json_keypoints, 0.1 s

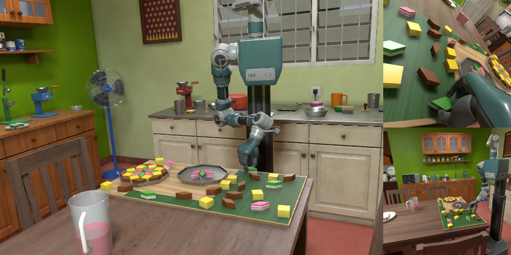R 284 -23 785, 1 0 -100, 77 -64 0, 12, tips 15 27 124, 15 65 125, 7 43 73, -10 40 65, -22 39 59. Base. Camera 1658 109 1302, -94 -27 -22, -26 96 -6
{"arm": {"points": [282.9, -23.2, 905.2, 271.5, -12.5, 785.2, 296.0, -32.8, 785.2], "thumb": [15.1, 27.4, 124.2], "index": [14.9, 65.2, 125.1], "middle": [6.6, 43.3, 73.2], "ring": [-10.2, 40.0, 65.0], "little": [-21.8, 39.5, 58.7]}, "base": [0.0, 0.0, 0.000]}

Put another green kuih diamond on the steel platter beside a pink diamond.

{"arm": {"points": [283.9, -26.3, 917.6, 276.8, -19.4, 797.6, 292.4, -31.8, 797.6], "thumb": [15.0, 31.3, 123.7], "index": [14.9, 61.7, 124.5], "middle": [6.5, 43.1, 72.5], "ring": [-10.3, 40.0, 64.3], "little": [-20.6, 39.5, 57.3]}, "base": [0.0, 0.1, 0.000]}
